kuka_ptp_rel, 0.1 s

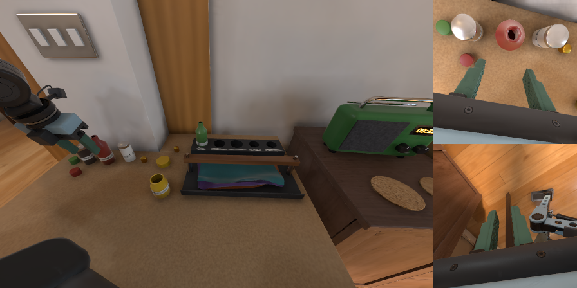R joints 141 111 -82 144 -76 105 -56, 268 -429 62, 1 0 -100, -100 -1 -1, 20. L joints 144 98 -84 121 89 -98 41, 406 511 99, 24 8 -97, 33 -94 0, 56. Torso joints 221. Base. Head 22 38. Camera 250 32 371, 73 29 -62, 37 -93 0

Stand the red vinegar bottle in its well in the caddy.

L: PTP_REL {A1 -0.71, A2 -0.43, A3 -0.58, A4 -0.92, A5 -0.63, A6 1.17, A7 -0.45}
